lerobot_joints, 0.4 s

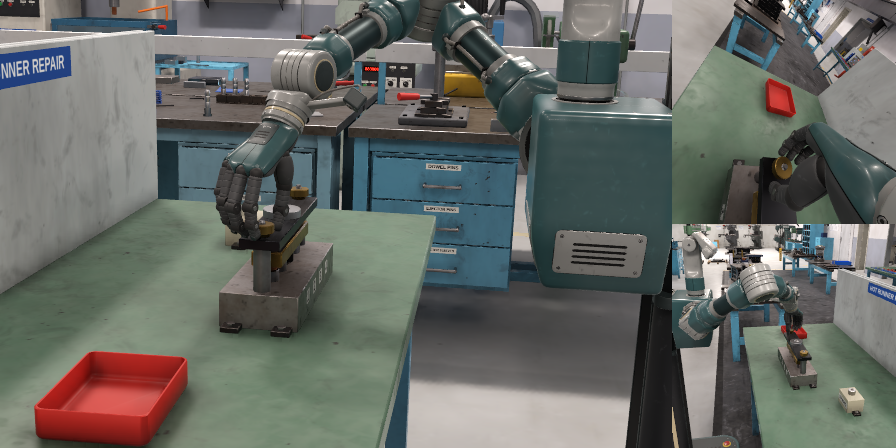R joints 132 37 -126 117 118 -33 0, 458 8 142, -1 1 -100, 44 90 0, 39, tips 15 20 124, 21 73 125, 4 73 125, -12 74 122, -28 76 109. Torso joints 575. Base. Camera 170 1202 450, 15 -96 -24, -99 -16 2
{"j1.pos": 132.2, "j2.pos": 37.2, "j3.pos": -125.8, "j4.pos": 116.7, "j5.pos": 117.8, "j6.pos": -33.4, "j7.pos": -0.2, "grip.pos": 40, "thumb_x.pos": 14.5, "thumb_y.pos": 19.6, "thumb_z.pos": 123.8, "index_x.pos": 21.2, "index_y.pos": 73.3, "index_z.pos": 125.3, "middle_x.pos": 3.9, "middle_y.pos": 73.3, "middle_z.pos": 124.8, "ring_x.pos": -12.5, "ring_y.pos": 74.1, "ring_z.pos": 121.9, "little_x.pos": -27.9, "little_y.pos": 76.0, "little_z.pos": 109.4, "t1.pos": 574.7, "forward.pos": 0.0, "left.pos": 0.0, "turn_left.pos": 0.0}

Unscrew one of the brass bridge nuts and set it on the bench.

{"j1.pos": 153.7, "j2.pos": 16.1, "j3.pos": -146.4, "j4.pos": 124.1, "j5.pos": 97.2, "j6.pos": -18.1, "j7.pos": 62.3, "grip.pos": 40, "thumb_x.pos": 14.8, "thumb_y.pos": 19.2, "thumb_z.pos": 123.9, "index_x.pos": 21.2, "index_y.pos": 73.3, "index_z.pos": 125.3, "middle_x.pos": 4.0, "middle_y.pos": 73.3, "middle_z.pos": 124.7, "ring_x.pos": -12.4, "ring_y.pos": 74.1, "ring_z.pos": 121.8, "little_x.pos": -27.9, "little_y.pos": 76.5, "little_z.pos": 109.4, "t1.pos": 574.3, "forward.pos": -0.1, "left.pos": 0.0, "turn_left.pos": 0.0}
